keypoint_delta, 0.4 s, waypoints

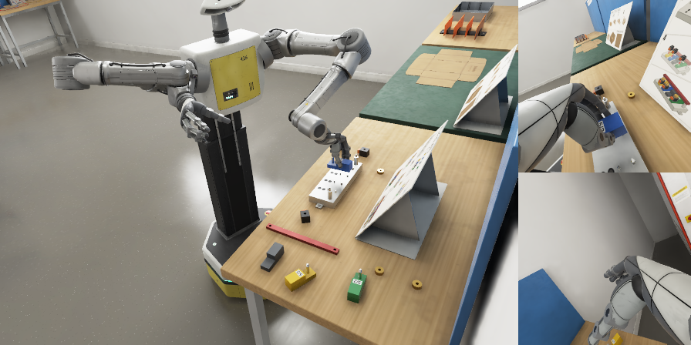R -180 501 972, 84 31 -45, -41 -17 -89, 104, tips 9 -10 133, 25 112 135, 7 113 135, -11 113 131. L 229 836 1214, 21 97 -13, -55 1 -84, 27, tips 15 -29 134, 26 -71 135, 7 -72 135, -11 -46 60. Base. Camera 935, -6 57 82, 99 11 0

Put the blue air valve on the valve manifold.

R500500500500500500500500500 L500518501508499512492500486t500480494i498510497m499510496r500501500
